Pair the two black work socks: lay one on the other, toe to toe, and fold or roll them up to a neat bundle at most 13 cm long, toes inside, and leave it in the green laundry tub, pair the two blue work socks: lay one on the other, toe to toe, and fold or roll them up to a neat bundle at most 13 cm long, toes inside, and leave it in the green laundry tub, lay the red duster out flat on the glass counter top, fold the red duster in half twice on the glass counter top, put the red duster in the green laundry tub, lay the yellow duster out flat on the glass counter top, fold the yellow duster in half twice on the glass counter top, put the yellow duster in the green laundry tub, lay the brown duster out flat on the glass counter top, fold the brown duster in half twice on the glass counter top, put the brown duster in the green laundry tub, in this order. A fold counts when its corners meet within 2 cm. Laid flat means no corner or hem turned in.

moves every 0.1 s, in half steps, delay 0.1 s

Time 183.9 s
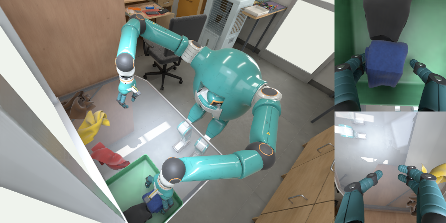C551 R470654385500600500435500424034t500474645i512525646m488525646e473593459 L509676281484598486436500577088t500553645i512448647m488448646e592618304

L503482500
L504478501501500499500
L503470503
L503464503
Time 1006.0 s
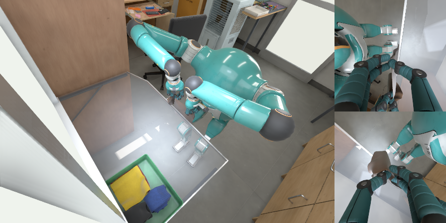C551 R531658404524595520597478490000t500494646i512506647m488504647e473595451 L552657379525595521427532439000t500505642i512492645m488493645e590587314

hold
hold
hold
hold
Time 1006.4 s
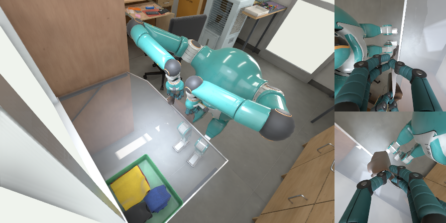C551 R531658404523595520597478490000t500494646i512506647m488504647e473595451 L552657379525595521427532439000t500505642i512492645m488493645e590587314

hold
hold
hold
hold
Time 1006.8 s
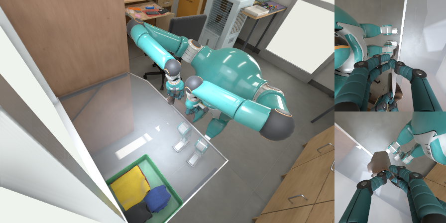C551 R531658404523595520597478490000t500494646i512506647m488504647e473595451 L552657379525595521427532439000t500505642i512492645m488493645e590587314

hold
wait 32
R487502490494502506500 L489504489497500503500
R476504482489502514500 L476506479494500506500
R472504477486502517500 L470508476493500507500
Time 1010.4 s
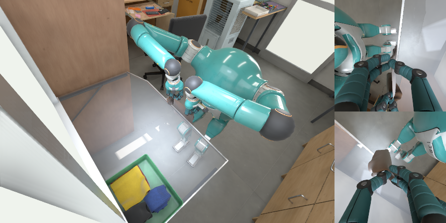C551 R529659402519597516598483490000t500494646i512506647m488504647e473594452 L550657377522596519427529439000t500505642i512492645m488493645e589587314

R472506477486502517500 L470508476493500507500e497494506
R470508479486504517500 L470510476493500507500
R469508477487504516500 L470510476493500510500
R469510477490500513500 L470512476
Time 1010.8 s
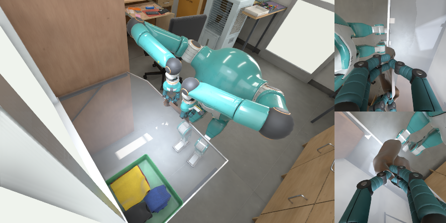C551 R523660398508599507599492490000t500494646i512506647m488504647e473594452 L544659373518597515425523437000t500505642i512492645m488493645e589586315

R467514476494498509500 L469516475496500504500
R467516476496498504500e499504499 L469518475
R467518476496498504500 L469518475497500503500
R467516476494498506500 L469518475
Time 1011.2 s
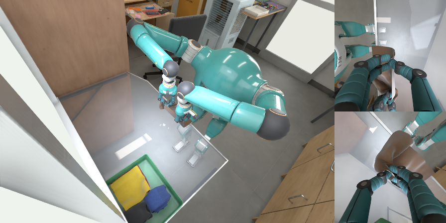C551 R517662393503600502600497491000t500494646i512506647m488504647e473595452 L538661367515598513425519437000t500505642i512492645m488493645e587588315

R469518477497496506500 L469520475499500501500
R465516476499490501500 L469518475
R465516476501486499500 L467518473
R465516476501484499500 L466518475
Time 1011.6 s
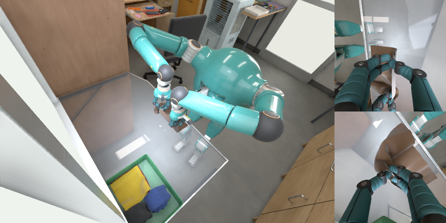C551 R510666388501600500600499496000t500494646i512506647m488504647e472597451 L531665362514598512425518437000t500505642i512492645m488493645e585591315

R465516476501484499500 L467518473500500497500
R465516476501484496500 L467518473
R466516475501484496500 L466518472501500499500
R466514475501484499500 L466516472501500499500
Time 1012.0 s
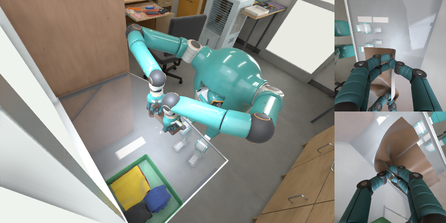C551 R503669383503600502600497508000t500494646i512506647m488504647e471600449 L524668357515598513425520437000t500505642i512492645m488493645e581595316

R466514475501482499500e500510483 L467516473501500499500
R465514476503480494500e500508486 L466516475501500499500
R465512476501478493500 L466514475503502497500
R465512476501478493500 L467514473503500497500
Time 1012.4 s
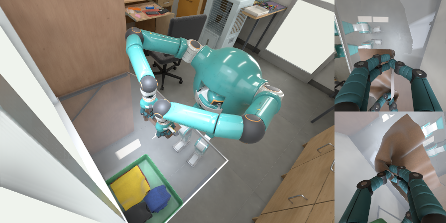C551 R495672377507600505597493524000t500494646i512505647m488504647e471604445 L516672351517597515425523438000t500505642i512492645m488493645e576601319

R465510473503478494500 L465510473503500497500
R466510475504478493500 L466512475501500496500
R466510475503476492500 L466512475501500496500
R466510475503476492500 L465512473503500497500
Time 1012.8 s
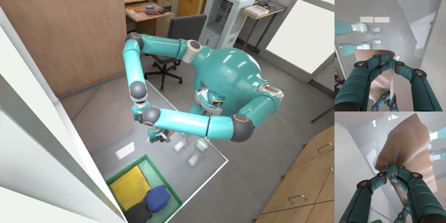C551 R488674372511599508592487538000t500494646i512505647m488504647e471607441 L510674346520597516426526438000t500505642i512492645m488493645e572605322

R467510476503480494500 L469510475503500497500
R480506486500488497500 L482506485
R493504496
R499502501500500500500
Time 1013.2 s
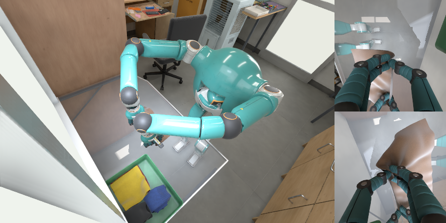C551 R483676368514598511586483549000t500494646i512505647m488504647e472610436 L505676341522596518426528439000t500505642i512492645m488493645e567610327

hold
hold
hold
R500500500
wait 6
R501488504496512507500 L501488504496500504500
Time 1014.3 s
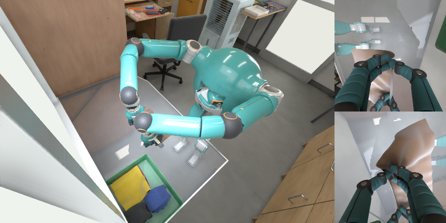C551 R483676368514598511586483548000t500494646i512505647m488504647e472610435 L505676342521596518426528438000t500505642i512492645m488493645e567610327

R504476510492524514500e496472533 L504474510492500511500
R506468514489530517500e496464538 L504466513490500513500
R506470514487532516500 L506468514490500513500
R504472513487532516500 L504470513492500511500
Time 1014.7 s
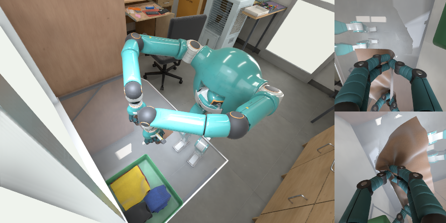C551 R484671370506600504593492536000t500495646i512505647m488504647e472605441 L505671343515598513425520437000t500505642i512492645m488493645e570605324

R506470511489530517500 L504468513492500511500e517458497
R507470513490528513500 L506470514490500510500e517458500
R506468514490528510500 L506466517489500511500e518462499
R504468516489528509500 L506466517490500513500
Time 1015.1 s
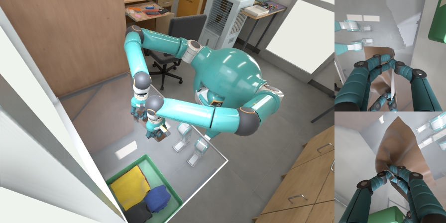C551 R485665372495600495599506514000t500495646i512506647m488504647e472600447 L506664346507600506423509436000t500505642i512492645m488493645e574596323

R507468516489528509500 L506466517492500511500
R507468516489528509500 L506466517492500511500
R506470514489526509500 L506468517490500510500
R504480510493516504500 L506480508493500507500
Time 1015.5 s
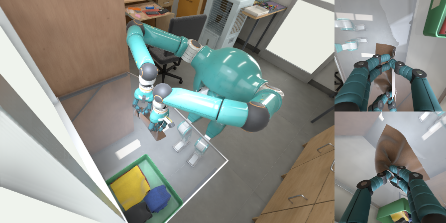C551 R486658375487598489599513492000t500495646i512506647m488504647e472596453 L507657350498600499423497436000t500505642i512492645m488493645e577589323

hold
L499500499
L499500499
hold
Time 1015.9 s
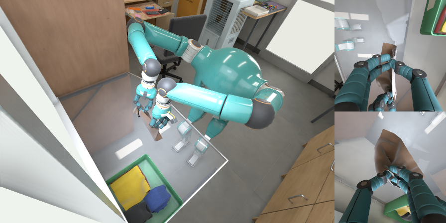C551 R486656376484598486598514485000t500495646i512506647m488504647e472595455 L507654351494600495423493436000t500505642i512492645m488493645e578587323

hold
hold
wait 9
R491484492 L491484492
R480470483 L483468483499500501500
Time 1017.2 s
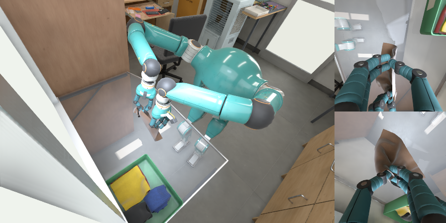C551 R486656376484598487598514485000t500495646i512506647m488504647e473595454 L507654351495600495423493436000t500505642i512492645m488493645e578586324

R477464480 L479460479497500503500
R479466479500498500500 L479462479
R477466477 L477464477499500501500
R476468476 L476466476497500503500
